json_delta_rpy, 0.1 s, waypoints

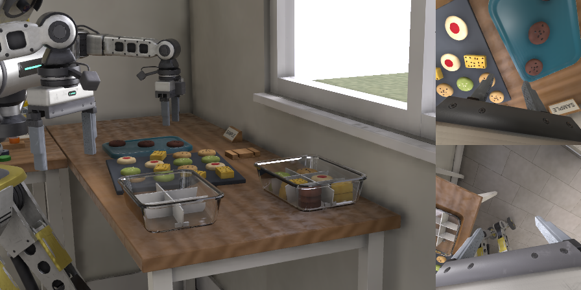R 360 -355 1000, 1 0 -100, -28 -96 0, 110. L 262 520 891, 0 0 -100, 9 100 0, 60. Base. Camera 884 -1376 1268, -24 94 -22, 97 24 -3

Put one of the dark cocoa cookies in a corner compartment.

{"right": {"position": {"x": -0.2, "y": 0.0, "z": 0.3}}, "left": {"position": {"x": -12.7, "y": 49.7, "z": -10.0}, "rotation": {"roll": 0.4, "pitch": -0.1, "yaw": -0.8}}, "base": {"forward": 0.2, "left": 0.5, "turn_left": 0.0}}
